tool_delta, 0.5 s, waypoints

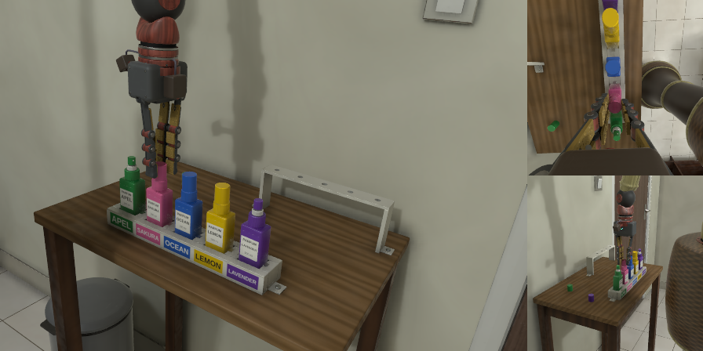R -163 283 713, 0 100 0, -52 0 -85, 23. Base. Camera 433, 3 38 93, 100 -9 0

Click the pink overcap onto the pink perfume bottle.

R501499497500500499490
